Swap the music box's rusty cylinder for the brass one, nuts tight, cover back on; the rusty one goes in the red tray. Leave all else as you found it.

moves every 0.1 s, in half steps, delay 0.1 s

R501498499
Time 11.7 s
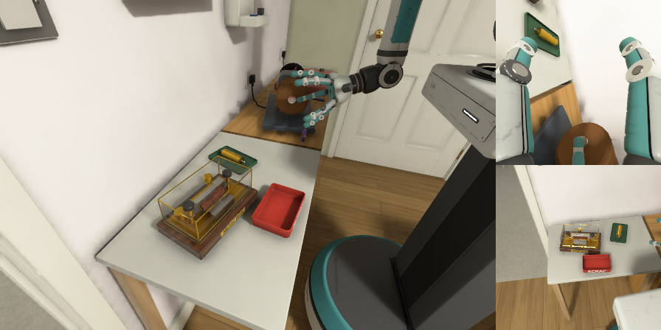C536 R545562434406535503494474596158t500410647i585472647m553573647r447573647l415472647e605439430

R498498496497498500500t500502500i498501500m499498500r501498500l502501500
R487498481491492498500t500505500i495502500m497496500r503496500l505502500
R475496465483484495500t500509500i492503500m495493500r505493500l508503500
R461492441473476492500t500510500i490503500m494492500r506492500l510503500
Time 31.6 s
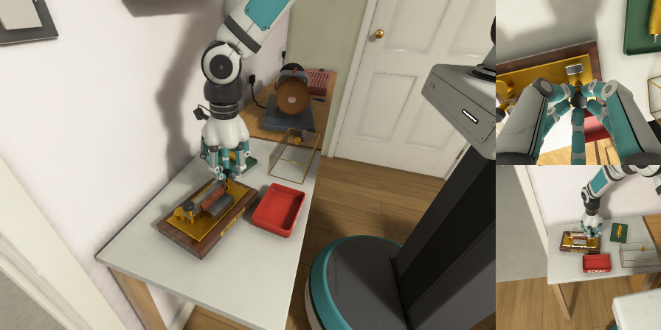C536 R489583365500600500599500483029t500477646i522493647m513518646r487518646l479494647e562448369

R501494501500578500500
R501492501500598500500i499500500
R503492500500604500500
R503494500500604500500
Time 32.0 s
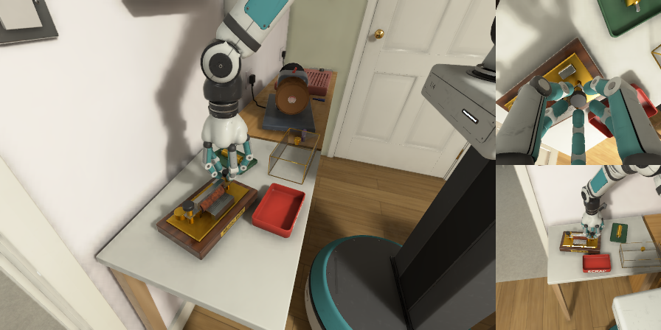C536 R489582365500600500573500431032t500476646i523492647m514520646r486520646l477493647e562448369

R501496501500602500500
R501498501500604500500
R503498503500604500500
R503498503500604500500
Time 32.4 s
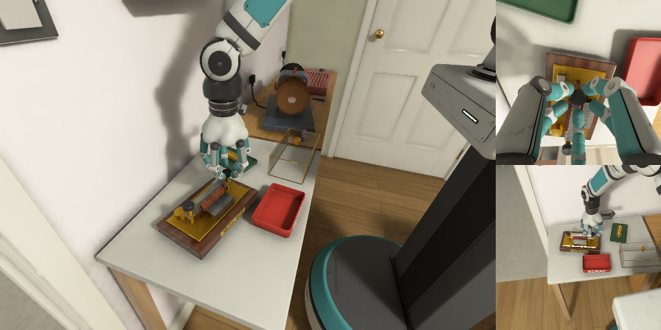C536 R489582365501600500503500400032t500476646i523492646m514520646r486520646l477493646e562448369

R501498501500604500500
R503498500500602500500
R503498500500602500500
R501498501500604500500
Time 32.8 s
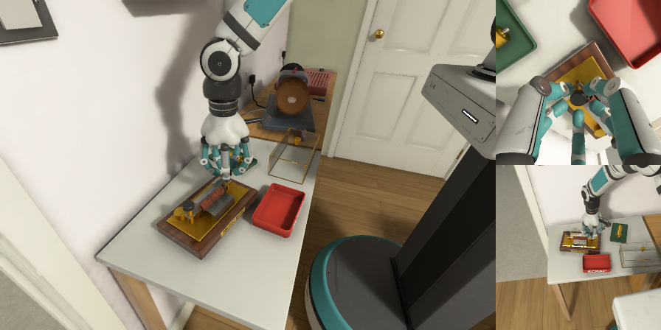C536 R489582365501600500432500427032t500476646i523492646m514520646r486520646l477493646e562448369

R501498501500604500500
R503498503500604500500
R503498503501602501500
R501496501501602501500
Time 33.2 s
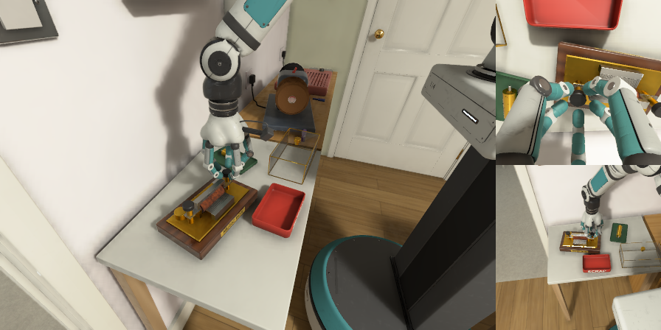C536 R489582365501600500400501496032t500476646i523492646m514520646r486520646l477493646e562448369

R503496500500604500500
R503498500499604501500
R501498501499604501500
R501498501500604500500
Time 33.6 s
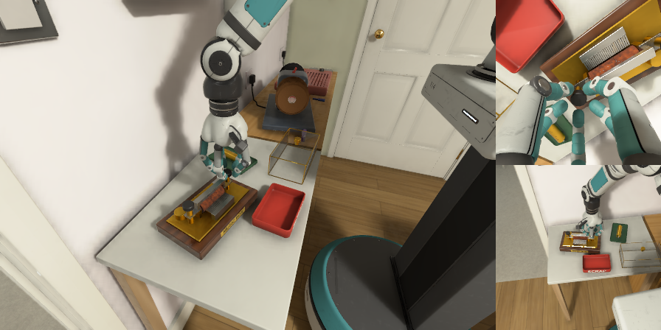C536 R489582365500600500426500567032t500476646i523492646m514520646r486520646l477493646e562447369

R501498501500602500500
R501498501500602500500
R503500503500604500500
R503502503500604500500
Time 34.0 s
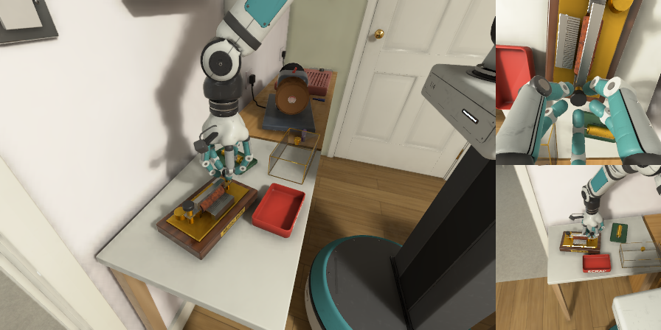C536 R489581365500600500495500600032t500476646i523492646m514520646r486520646l477493646e562448369

R503502500500604500500
R503502500500604500500
R503502500501602501500t500502500i498501500m499498500r501498500l503501500
R501500501501602501500t500504500i496502500m498497500r503496500l505501500
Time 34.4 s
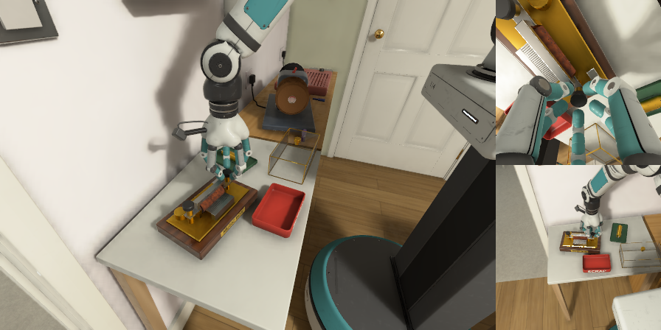C536 R489583365500600500567500574032t500476646i523492646m514520646r486520646l477493646e562448369

R501498501499596501500t500504500i496502500
R503498503499560501500t500504500i495502500m497496500r503496500l505501500
R503498503500522500500t500504500i495501500m497496500r503496500l505502500
Rt500504500i495501500r503496500l505502500
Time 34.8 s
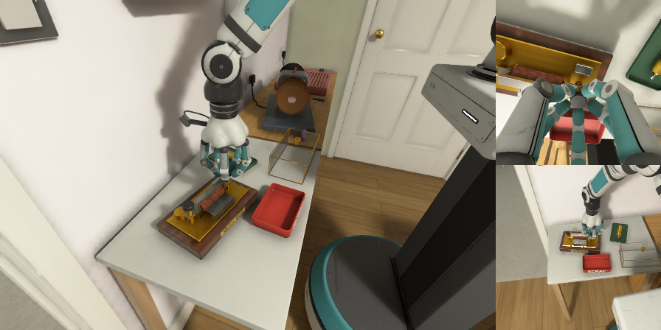C536 R489583365500600500596500528023t500480646i519494647m512516646r489516647l482494647e562448369

Ri497501500m497496500r502498500l500500499
R503498500500492500500t500502499i496501498m498497499r502497498l504501498
R503500500500456500500t500505497i491503495m495493496r505492495l510503495
R501500501500416500500t500507496i489503494m494492494r506491494l512504494
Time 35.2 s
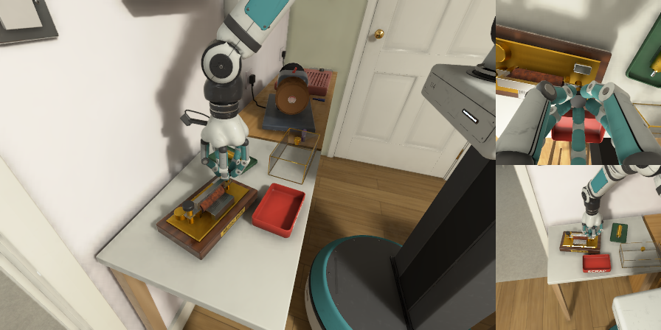C536 R489583365500600500594500533020t500482647i517495647m511515647r490514647l483494647e562448369

R501498501500398500500i489503494m494492494r507491494
R501498501500394500500t500508496i487503493m493490493r508490493l513505493
R501498501499394501500t500509495i486504492m493489492r509489492l514505492
R503498500499394501500i486503492m493489493
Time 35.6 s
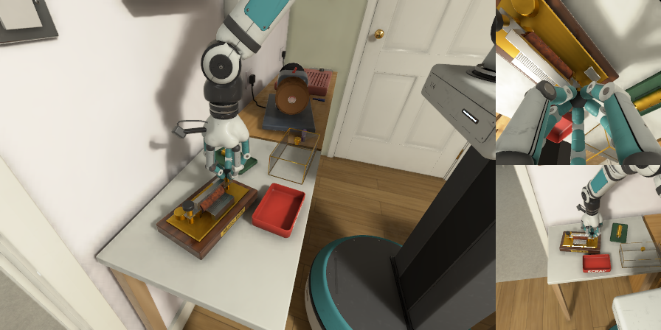C536 R489583365500600500545500589018t500483646i517495647m510514646r490514646l484495647e562448369

R503498500500394500500
R501498501500394500500
R501498501500396500500
R503498500500396500500
